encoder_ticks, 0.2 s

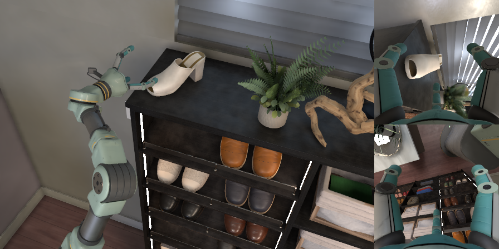R joints 159 37 -107 91 -98 153 84, 302 -217 1503, 0 0 -100, 0 100 0, 142, tips 0 -82 147, 71 41 147, -71 41 147. L joints 154 -7 85 96 86 75 -83, 398 600 1661, 85 51 -11, -10 37 92, 129, tips 0 73 147, 63 -36 147, -63 -36 147. Torso joints 491. Camera 118 -367 2396, 31 64 -70, 91 -41 3
3863,2470,825,3087,936,3785,3007,142,0,-82,147,71,41,147,-71,41,147,3801,1972,3016,3135,3022,2902,1108,129,0,73,147,63,-36,147,-63,-36,147,491

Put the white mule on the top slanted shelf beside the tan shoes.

3862,2470,825,3087,936,3784,3008,142,0,-82,147,71,41,147,-71,41,147,3823,2036,3064,3032,2931,3017,931,130,0,73,146,63,-37,147,-63,-37,147,491
